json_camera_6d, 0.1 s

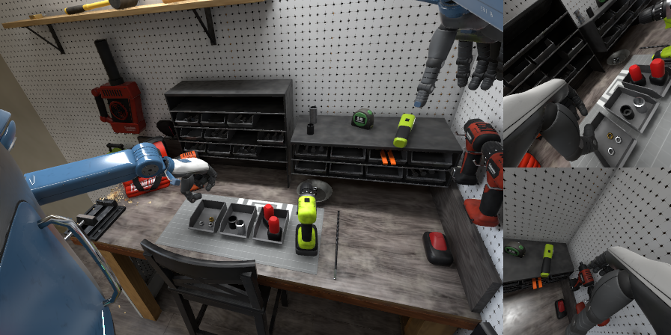R 438 -177 608, 11 81 58, 87 -36 33, 136, tips 21 -16 175, 30 148 177, 6 149 178, -18 150 173, -40 147 146. L -178 100 1010, 17 76 63, -63 57 -53, 11, tips 24 -43 154, 25 -90 156, 9 -62 105, -14 -58 93, -30 -56 84. Camera 791, -11 -81 -58
{"right": {"position": [0.438, -0.177, 0.608], "rotation": [-0.472, -0.472, 0.744, 0.875, -0.357, 0.329], "gripper": 0.136, "thumb": [0.021, -0.016, 0.175], "index": [0.030, 0.148, 0.177], "middle": [0.006, 0.149, 0.178], "ring": [-0.018, 0.150, 0.173], "little": [-0.040, 0.147, 0.146]}, "left": {"position": [-0.178, 0.100, 1.010], "rotation": [0.759, 0.306, -0.574, -0.629, 0.571, -0.528], "gripper": 0.011, "thumb": [0.024, -0.043, 0.154], "index": [0.025, -0.090, 0.156], "middle": [0.009, -0.062, 0.105], "ring": [-0.014, -0.058, 0.093], "little": [-0.030, -0.056, 0.084]}}

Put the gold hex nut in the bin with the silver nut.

{"right": {"position": [0.438, -0.177, 0.608], "rotation": [-0.471, -0.471, 0.745, 0.875, -0.356, 0.328], "gripper": 0.136, "thumb": [0.021, -0.015, 0.175], "index": [0.030, 0.148, 0.177], "middle": [0.006, 0.149, 0.178], "ring": [-0.018, 0.150, 0.173], "little": [-0.040, 0.147, 0.146]}, "left": {"position": [-0.181, 0.079, 0.995], "rotation": [0.758, 0.306, -0.576, -0.632, 0.563, -0.533], "gripper": 0.010, "thumb": [0.025, -0.043, 0.154], "index": [0.025, -0.089, 0.156], "middle": [0.009, -0.062, 0.105], "ring": [-0.014, -0.058, 0.093], "little": [-0.030, -0.056, 0.084]}}
